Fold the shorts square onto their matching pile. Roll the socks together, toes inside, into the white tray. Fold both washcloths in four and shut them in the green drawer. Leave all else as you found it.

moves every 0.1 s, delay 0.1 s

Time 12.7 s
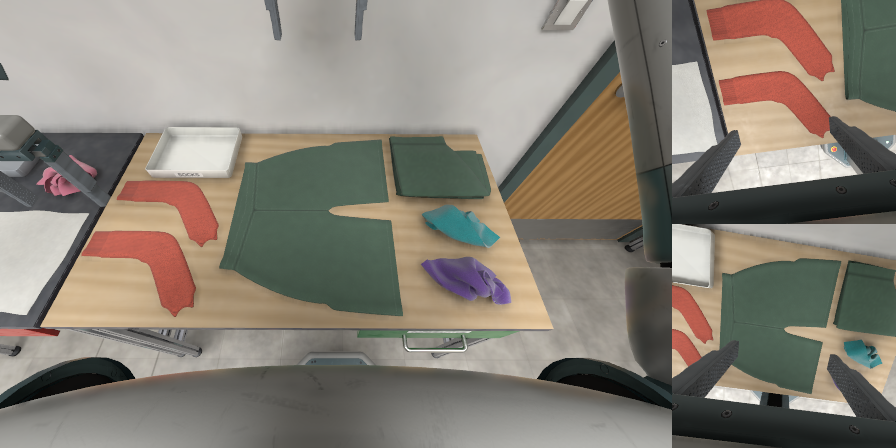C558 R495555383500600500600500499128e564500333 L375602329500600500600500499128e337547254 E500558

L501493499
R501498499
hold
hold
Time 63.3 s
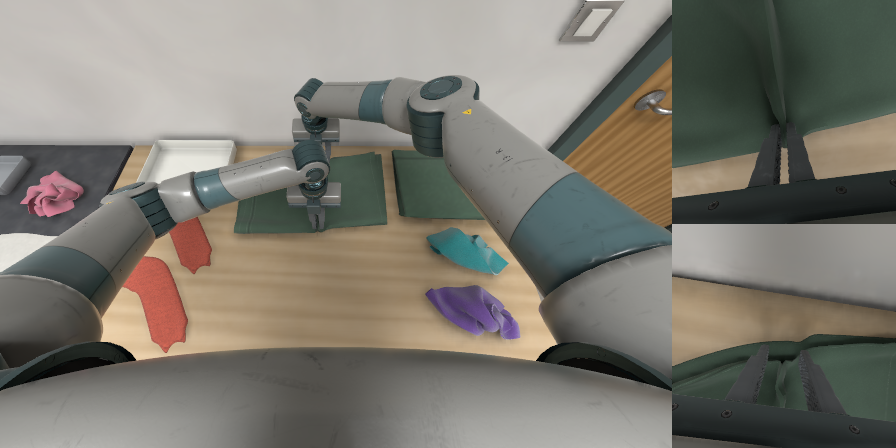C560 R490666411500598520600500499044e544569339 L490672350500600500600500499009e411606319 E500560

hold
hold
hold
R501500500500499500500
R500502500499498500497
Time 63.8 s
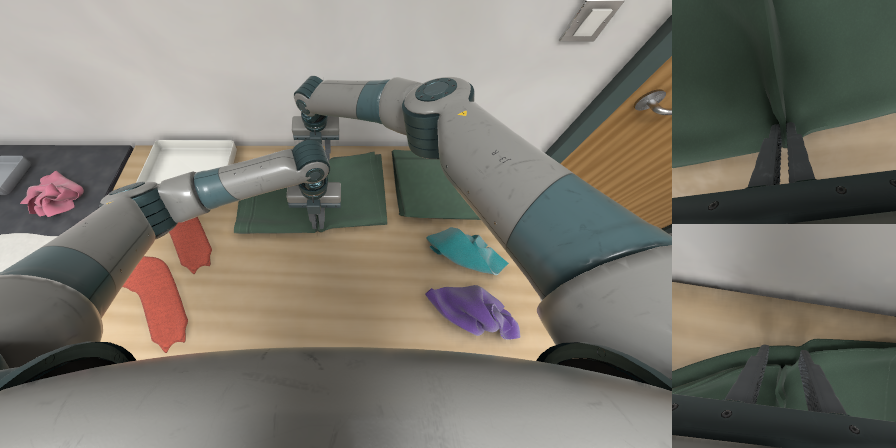C560 R490666412500598521600500500044e544570339 L490672350500600500600500499009e411606319 E500560

R499504500498496500500
R499506501497495499500
R499507502496494499500
R499507501496494499500
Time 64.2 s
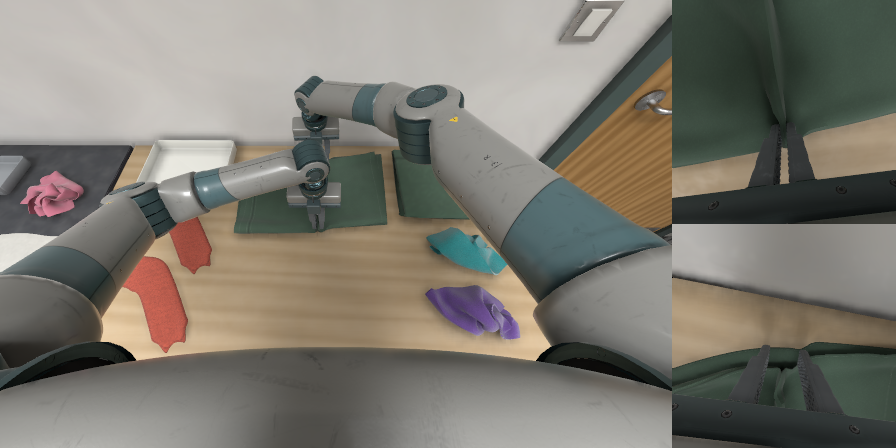C560 R489669413500599516600499506041e538573337 L490672350500600500600500499009e411606319 E500560

R500506499498495499500
R500502498
Re494510495
R501499497500500500500
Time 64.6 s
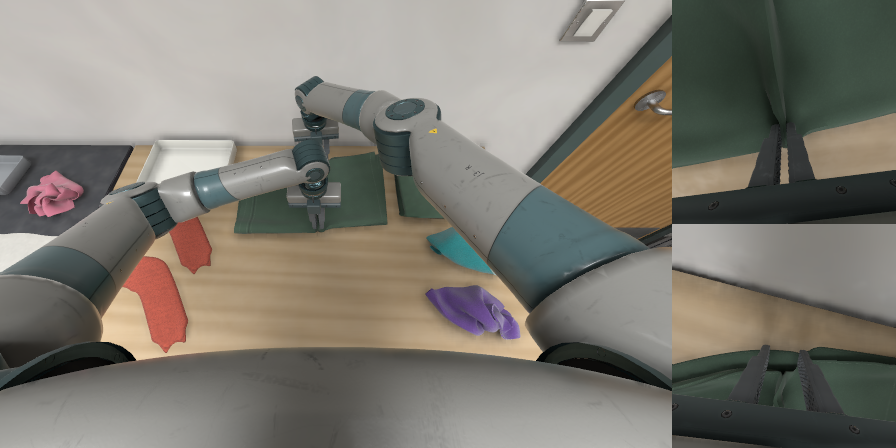C560 R489670413500599515600498510041e533576335 L490672350501600500600499499009e411606319 E500560

R502499497e496513494
Re496511495
hold
Re495508495
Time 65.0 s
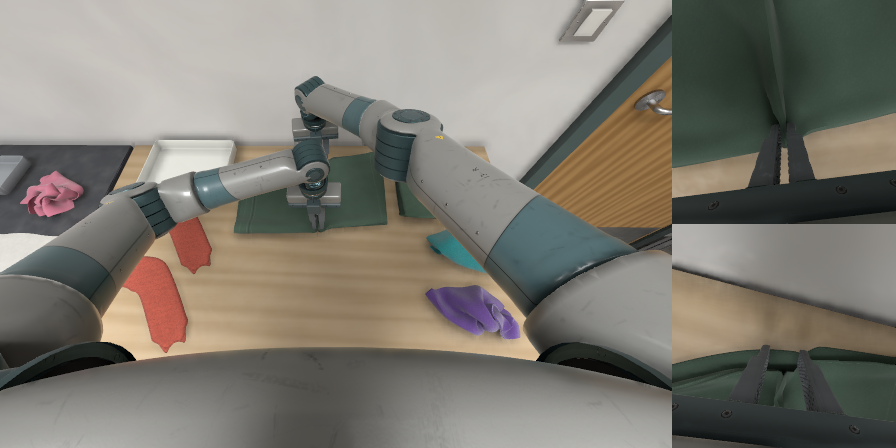C560 R489670413500599514600499509041e533579334 L490672350500600500600500499009e411606319 E500560

hold
Re493509494
hold
Re492508494
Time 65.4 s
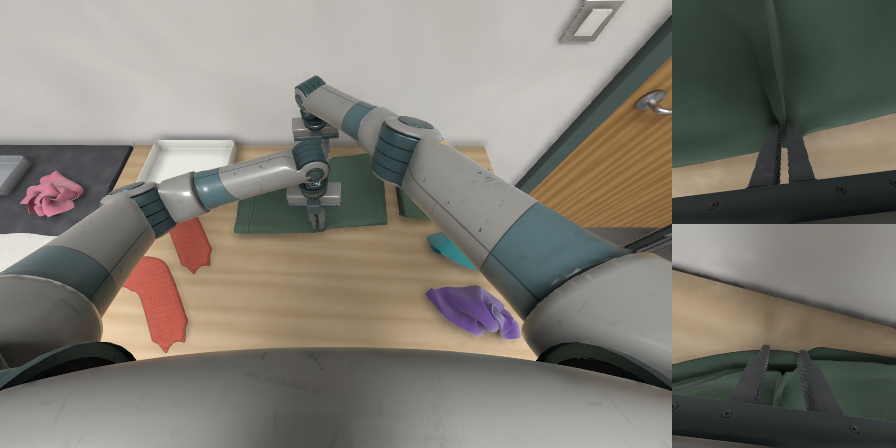C560 R489670413500599514600499509041e532582332 L490672350500600500600500499009e411606319 E500560

hold
Re492507494
hold
R502499498e489502495
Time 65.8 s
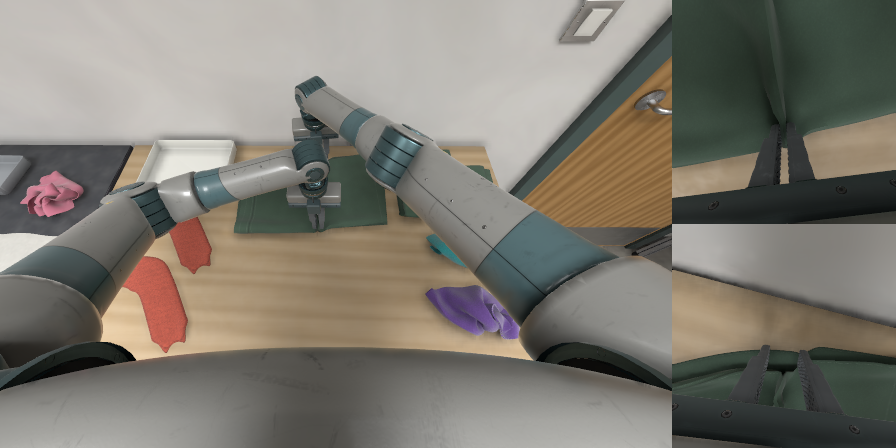C560 R489670413500599514600499509041e531585331 L490672350500600500600500499009e411606319 E500560

R502501499500499500500e480492497
R501504498499498500500e473482497
R500505496e476483498
R501505496500499499500e485488497
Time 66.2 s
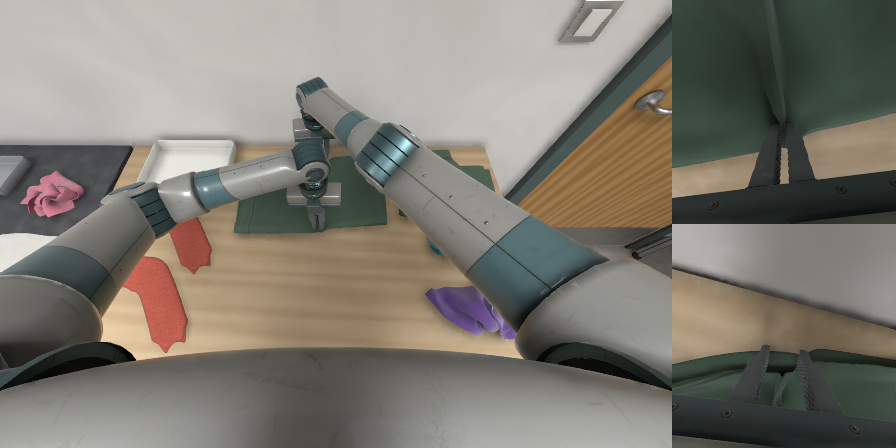C560 R489672413499599513599499511041e525581330 L490672350500600500600500499009e411606319 E500560

R502504495e492494499
R503502496501500499497e494496499
Re497498499
R503502495
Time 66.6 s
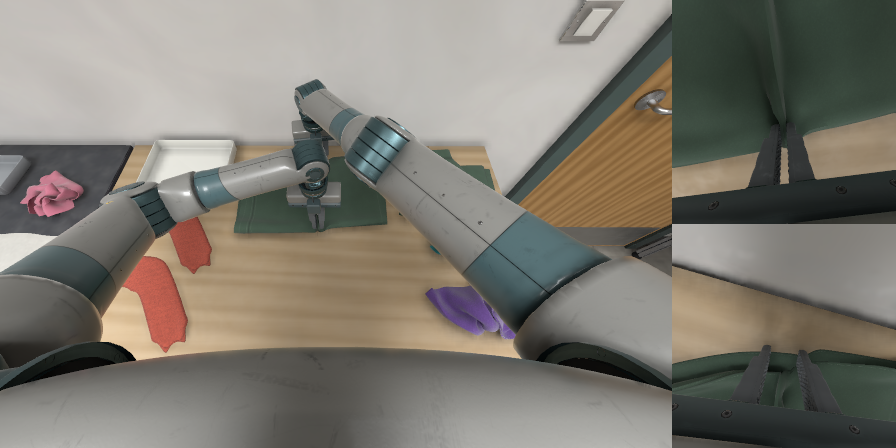C560 R489672413501599514599498511038e522579330 L490672350500600500600500499009e411606319 E500560

hold
hold
hold
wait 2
R503502496500500500494
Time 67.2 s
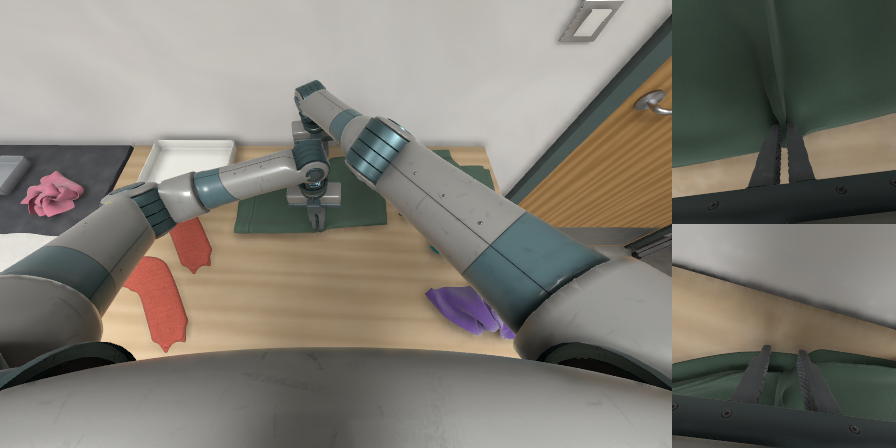C560 R489673413501599514599498511038e522580330 L490672350500600500600500499009e411606319 E500560

hold
hold
hold
R503501496500500501495
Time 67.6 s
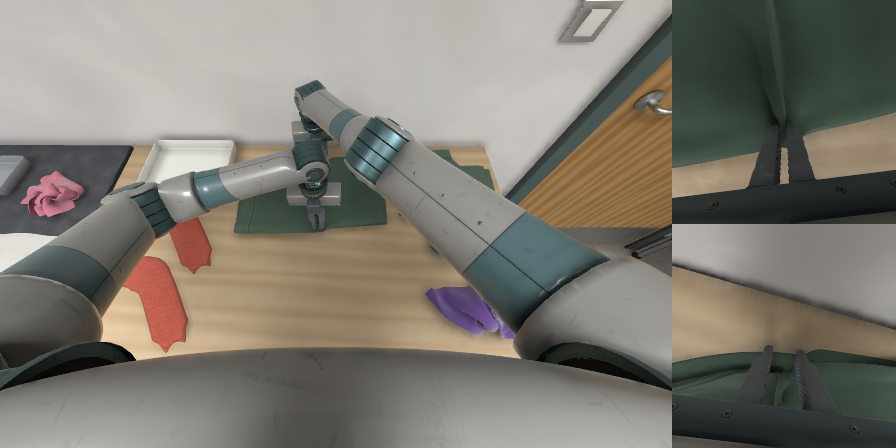C560 R489673413501599514599498511033e522579330 L490672350500600500600500499009e411606319 E500560

hold
hold
hold
hold
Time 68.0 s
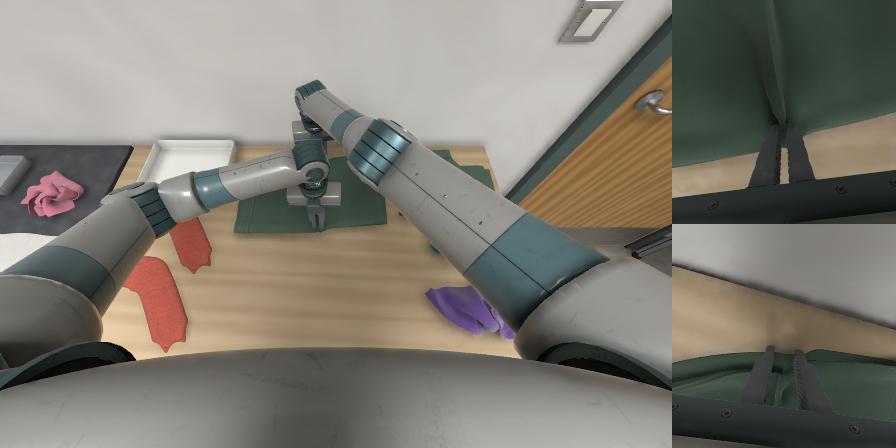C560 R489673413500599514599498511028e523581330 L490672350500600500600500499009e411606319 E500560

R502502496500500500494
hold
R502501496500500500495
hold
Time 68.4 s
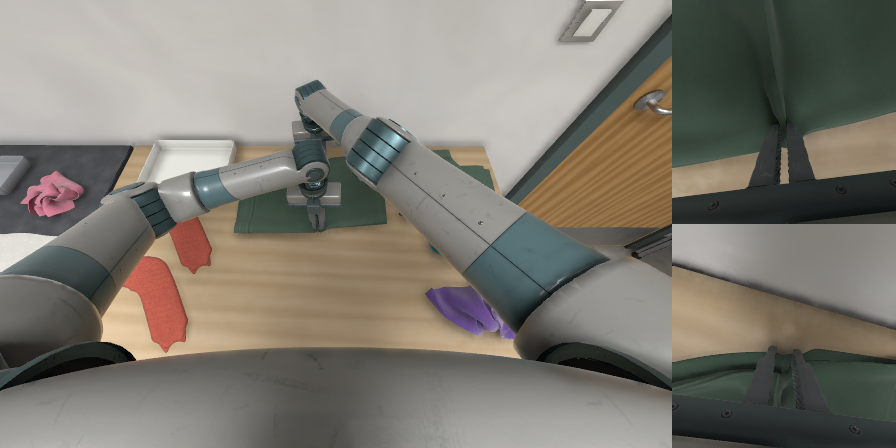C560 R489673413501599514599497511018e523580330 L490672350500600500600500499009e411606320 E500560

R502501496500501501494e497499501
Re496498500
hold
hold
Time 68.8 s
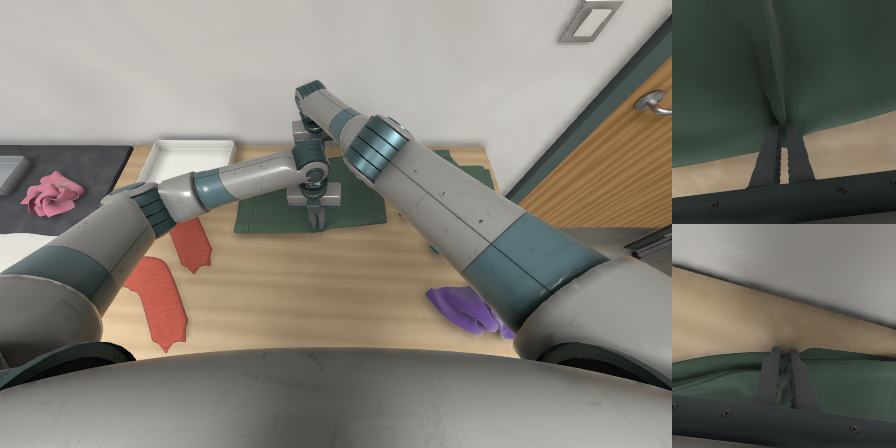C560 R489673413501599514599498511013e521579330 L490672350500600500600500499009e411606319 E500560

hold
hold
R501501496500500501496
Re504506500
hold
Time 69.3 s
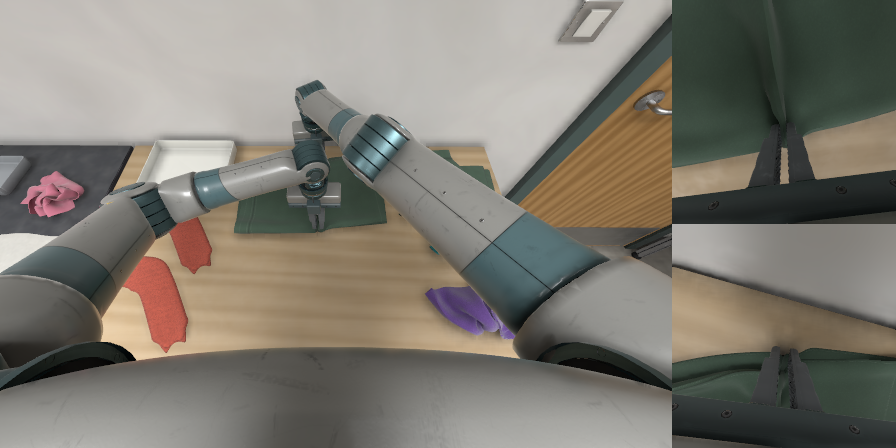C560 R489673413501599514599498511009e522579330 L490672350500600500600500499009e411606319 E500560

R502501496500500500500e506507500
Re504505500
hold
hold
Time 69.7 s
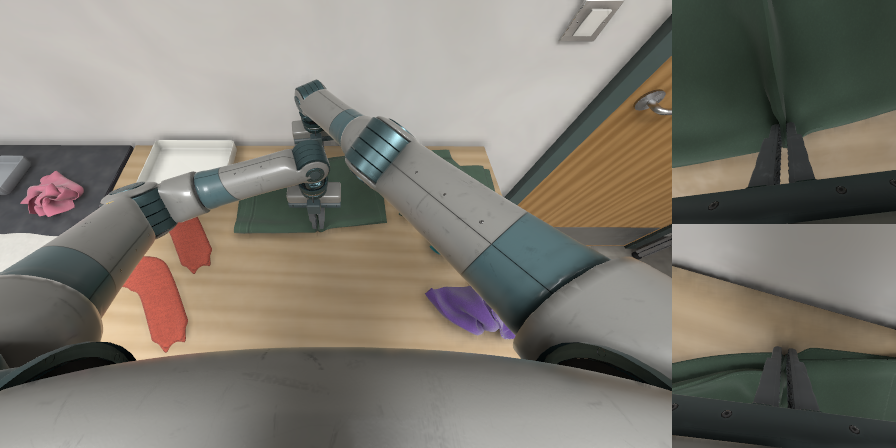C560 R489672413501599514599497511009e523580330 L490672350500600500600500499009e411606320 E500560

R502501496500500501504
R502501496500500501497e500501500
R502501496500500501494e492494499
Re486488498
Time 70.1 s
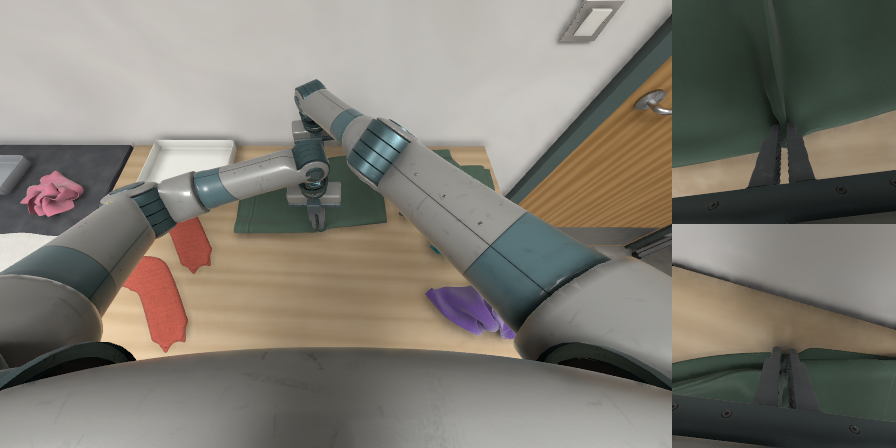C560 R489672413501599514599498511006e522579330 L490672350500600500600500499009e411606319 E500560

hold
hold
R502501496500500500496
R502501496500500500497
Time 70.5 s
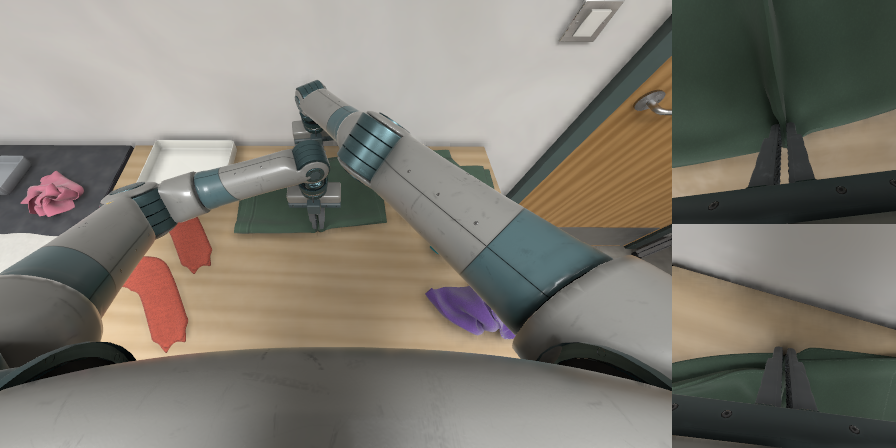C560 R489673413501599514599498511004e519577329 L490672350501600500600500499009e411606319 E500560

R502501496500500500504e502502500
hold
R503501496
hold
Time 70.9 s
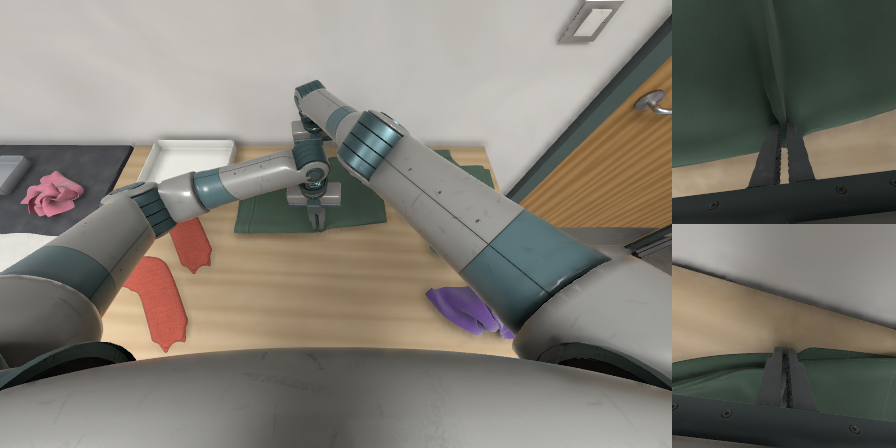C560 R489672413501599514599498512007e519576329 L490672350500600500600500499009e411606319 E500560

hold
hold
R502498497 L501499499
hold
hold
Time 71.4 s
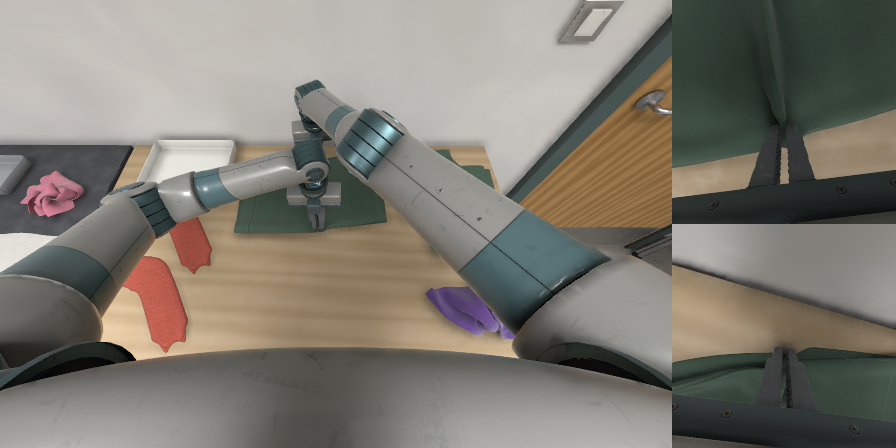C560 R489672413501599514599498511007e519576329 L490672350500600500600500499008e411606319 E500560

hold
hold
hold
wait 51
R502497497e518518501 L501499499
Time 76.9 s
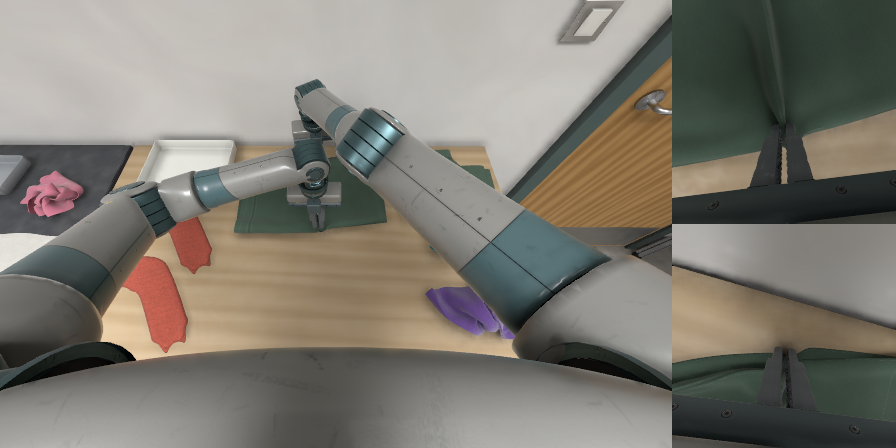C560 R489672413501599514599498511007e519576329 L490671350500600500600500499007e411606319 E500560

R502495497501500500500 L501497499
R504492496502500500500 L501494499
R503488494 L501490499
R503484493503501501500 L501485498
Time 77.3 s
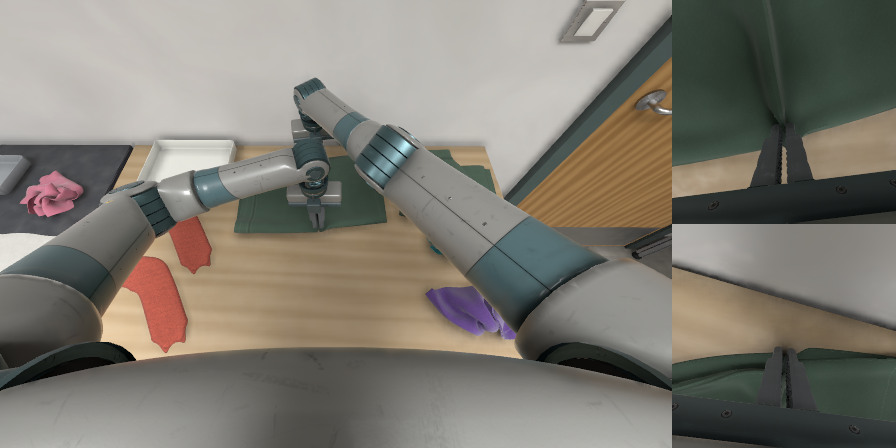C560 R489670413501599515599497511007e530587329 L490670350500600500600500499007e411605319 E500560

R502482494503501501500e526514500 L500482498
R503481494504501501500 L500481498
R502480495504501501500 L501481498
R502480496503501501500 L501481499
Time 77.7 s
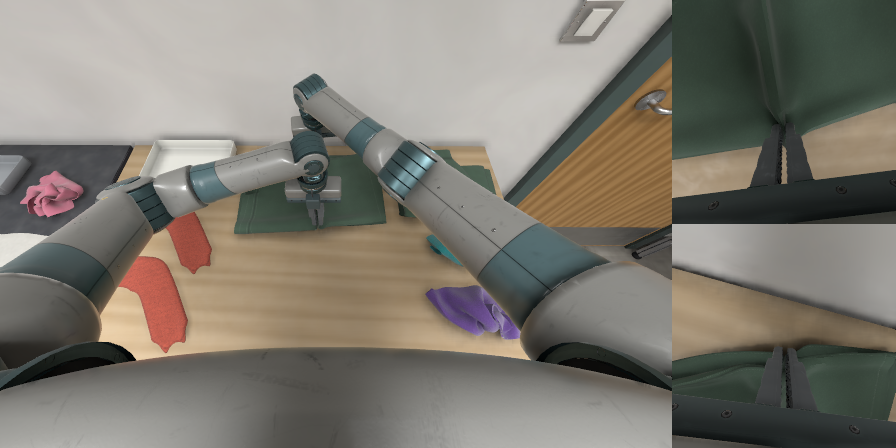C560 R489664411501598520599497510007e540593329 L490664349500600501600500499007e410603321 E500560

R502480496503501501500 L501481499
R501482497503501501500 L501482498
R501485497 L500485498
R501488497502501500500 L501488498499500500500
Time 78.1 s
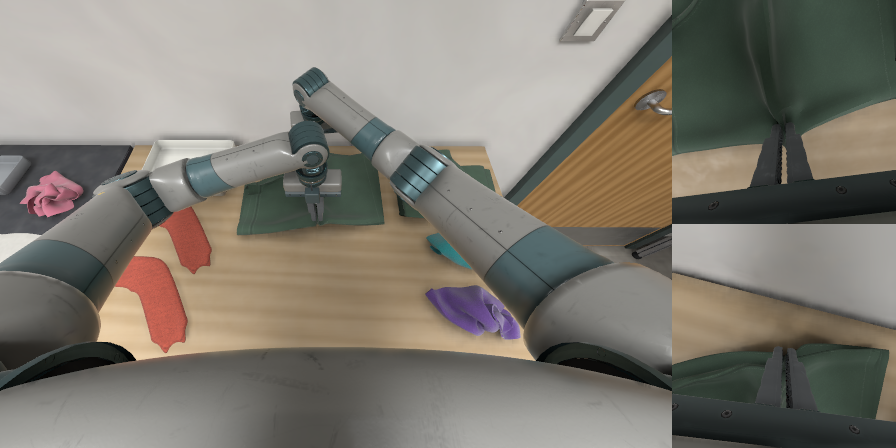C560 R489659411500597523600498509007e544595329 L490658349500600501600500499007e410601322 E500560

R502491498 L501491499
hold
R501496499 L501497499
hold
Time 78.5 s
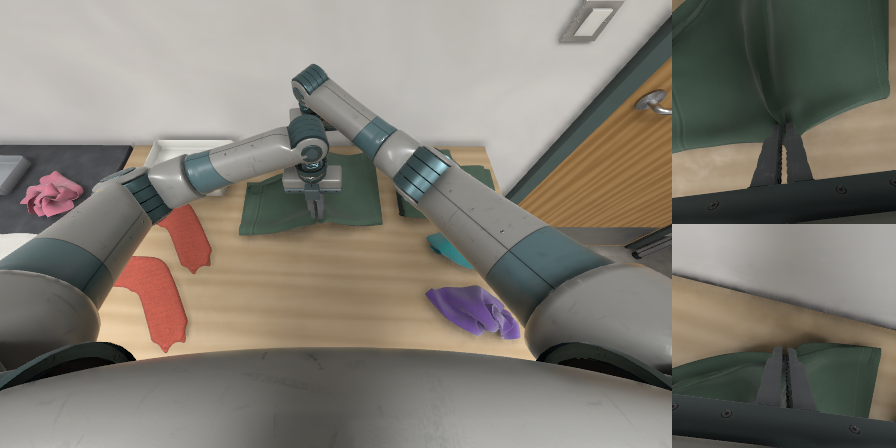C560 R490657410500597524600498508007e545595329 L490656349500600500600500499007e410600323 E500560

hold
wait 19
R501496498 L501497499
R501492498 L501494498
R501487498 L501489498501500500500
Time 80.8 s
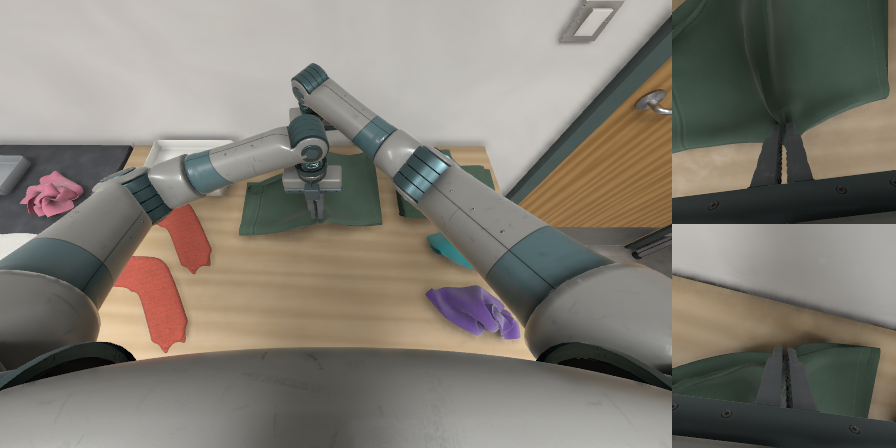C560 R490656410500597524600498508007e545595329 L490656349500600500600500499007e410600323 E500560

R501483498 L501484498e498485509
R501478498 L501479498501500501500e496476513
R501473497 L500474497501500501500e497474514
R501469497 L500470497501500500500e496471514
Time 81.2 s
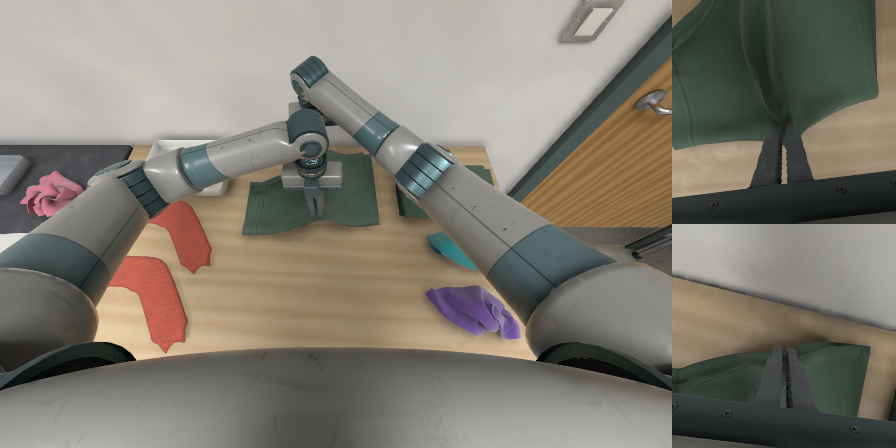C560 R490650410500597524600498508007e547593330 L490651349500600501600500499007e409594326 E500560

R501467496 L500467497501500500500e496469514
R502464497500501500500 L501464497501500500500e496465515
R502463497 L501463497501500500500e497460515
R502463497 L501462497502500500500e497463513
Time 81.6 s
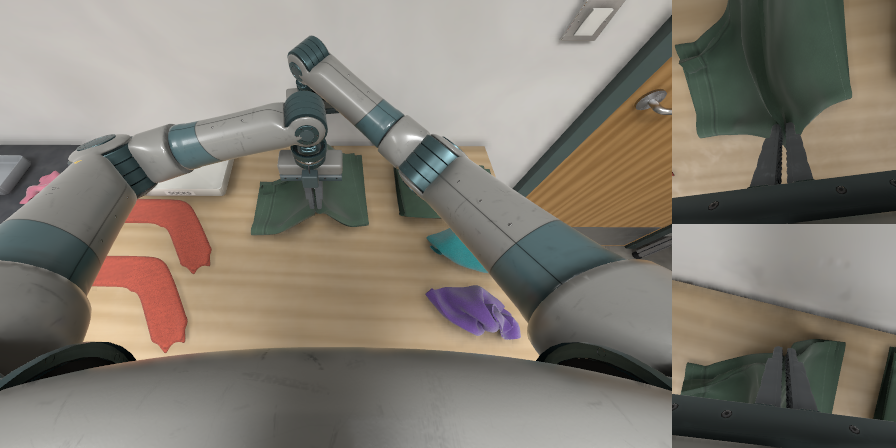C560 R490639409500597524600498507007e548589333 L490640348500600503600500499007e408582331 E500560

R503463497 L500463497e497469510
R502463497 L500464497502500500500e499470509
R503465497500501501500 L500465497e498466509
R502467497 L500467498e499467508
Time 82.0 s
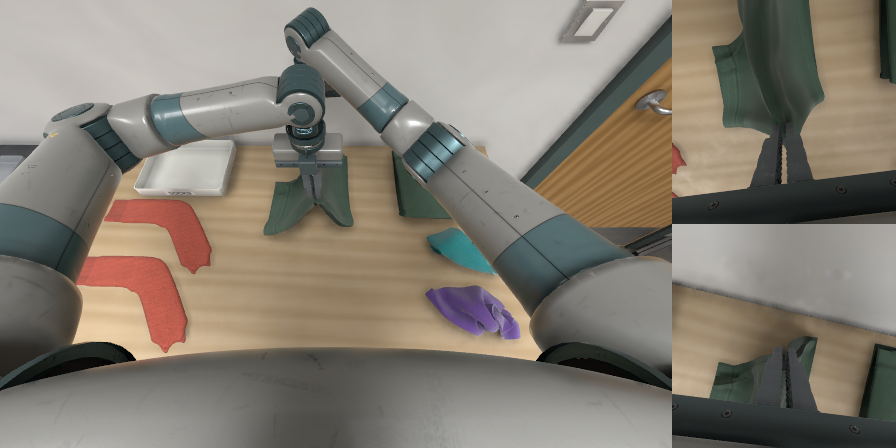C560 R490627409500597524600498507007e549584335 L490628348500600505600500499007e407571334 E500560

R503471498 L500470498501500501500
R504473498500501500500 L500473498502501500500
R505474499500502500500 L500475498502502500500e498476504
R508475498501504500500 L498475499503504501500e496469504
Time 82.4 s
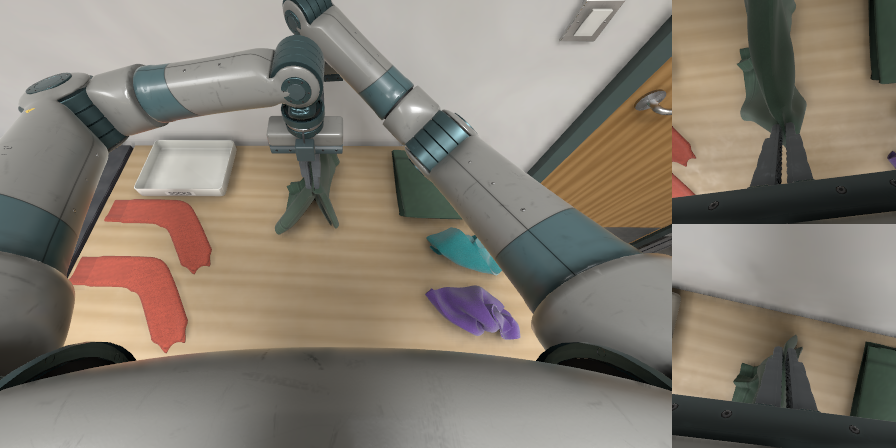C560 R491618408500597525600499506007e549581336 L490618347500600507600500499007e406563336 E500560

R511475499502506500500 L497474500503506501500e496469503
R515474499502508501500 L497474501503508501500e494476501
R516475499502509501500 L496475500502510501500e496481500
R518477498502511501500e511492503 L495477501503511501500
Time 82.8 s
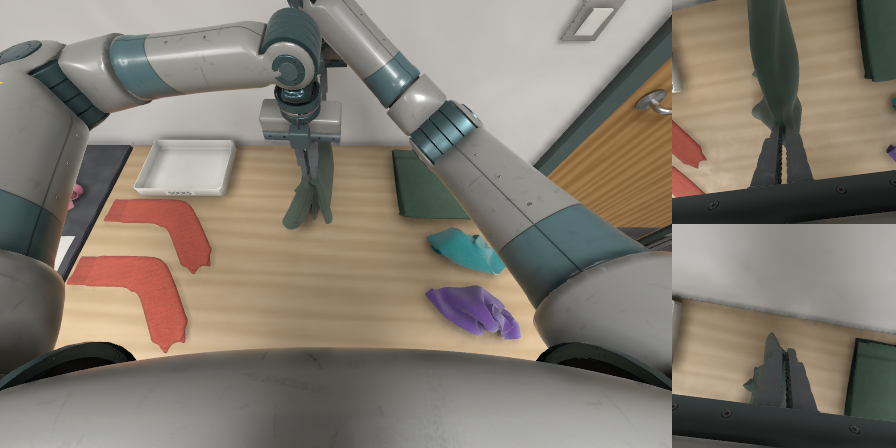C560 R495609409501596526600499498007e552578337 L489610348500599510600501491007e405553337 E500560

R519478498503512501500e515489505 L495478502503512502500
R521480498503512502500e521487506 L495481503503512502500
R521483497503512502500e523488505 L495483503503512502500
R522487497502512502500e524488504 L496487504503512502500
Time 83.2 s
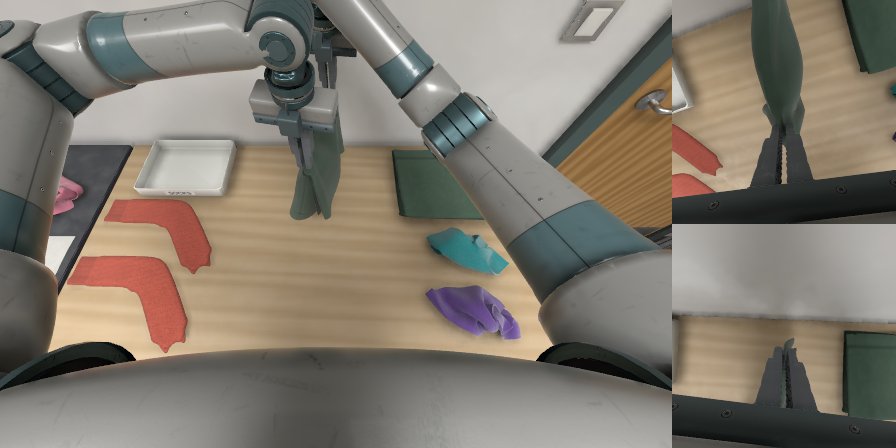C560 R501602408503596529599501485007e558575339 L487603349500599514597503478007e403548337 E500560

R522491496502512502500e524490503 L496491504504512502500
R522494497502511502500e526491502 L496494505504513502500
R524497496502512502500e527492501 L497497506504513503500
R526498496503513503500e529494500 L499498508503514503500
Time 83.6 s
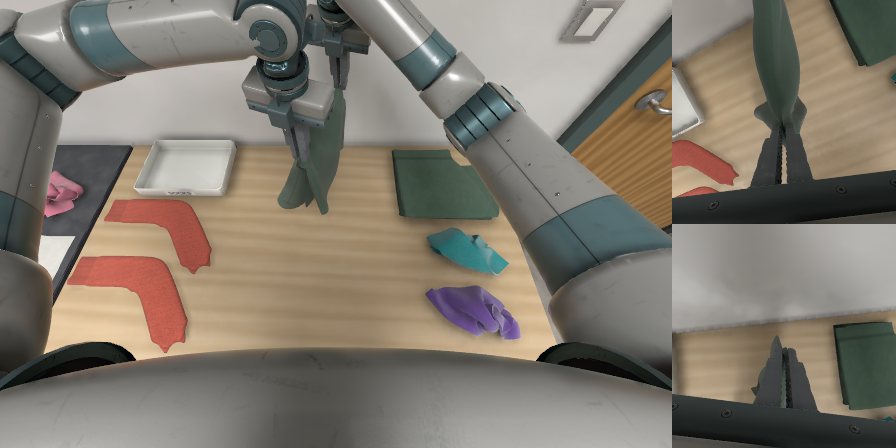C560 R508600408505595532596504471006e567572340 L485600351500598518593506464006e401546336 E500560

R528498496503514503500e532492499 L500499510503514503500
R530499496503514504500e532492499 L501499513504515503500
R532499496503515504500e534490498 L502499514504516504500
R534499496503516504500e535492496 L503498516504517504500
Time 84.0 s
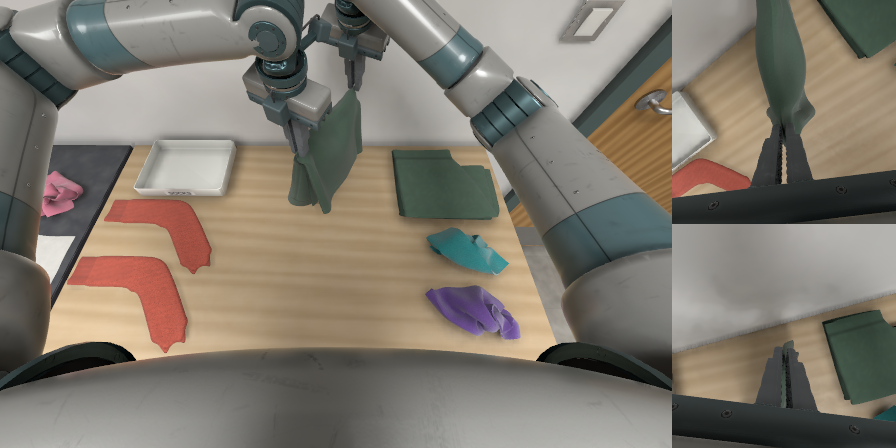C560 R518600407507594534589509456006e579569339 L485600355500598522585511449006e401545336 E500560

R536499495503517505500e536491495 L504498518504518504500
R537498495503517505500e537488494 L506498521505518505500
R537498493503517505500e539484493 L507499522505518505500
R537498493503518505500e538483492 L509499524505518505500
